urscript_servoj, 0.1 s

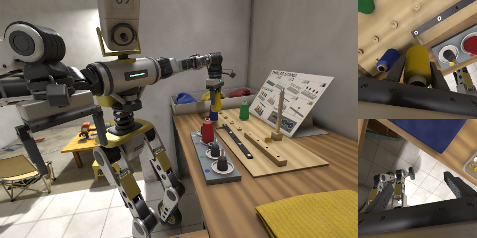R joints 145 84 -127 125 -75 102 -139, 310 -347 1037, 0 0 -100, 0 -100 0, 110. L joints 108 90 -103 134 -86 94 43, 292 337 966, 0 1 -100, -1 -100 -1, 49. Torso joints 396. Base. Camera 681 -445 1208, -60 72 -35, 79 61 -9
servoj([2.5354, 1.4705, -2.2110, 2.1886, -1.3132, 1.7823, -2.4260]) # right
rq_move(0) # right
servoj([1.8913, 1.5682, -1.7894, 2.3316, -1.5078, 1.6492, 0.7545]) # left
rq_move(140) # left
set_torso([0.396])
set_base([0.000, 0.000, 0.0000])

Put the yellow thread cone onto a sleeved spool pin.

servoj([2.5348, 1.4719, -2.2116, 2.1888, -1.3143, 1.7816, -2.4268]) # right
servoj([1.9330, 1.4265, -1.7807, 2.3905, -1.4271, 1.6369, 0.9410]) # left
rq_move(164) # left
set_base([0.000, 0.000, -0.0001])
